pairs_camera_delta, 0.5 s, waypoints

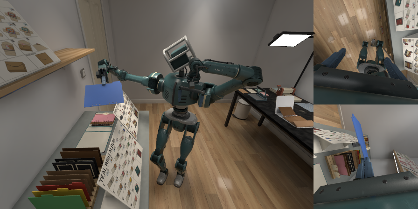R -326 -124 869, 24 76 -60, 11 -64 -76, 0. L 186 -14 797, -2 87 50, -87 -26 42, 110. Base. Camera 1649, 2 -87 -50

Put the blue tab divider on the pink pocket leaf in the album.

R: position x=-1 y=-2 z=+1 rotation rx=-0.2 ry=-0.2 rz=+0.3 | L: position x=+0 y=-1 z=+1 rotation rx=-0.1 ry=+0.0 rz=-0.1 | base forward=-106 left=-66 turn_left=-8.2
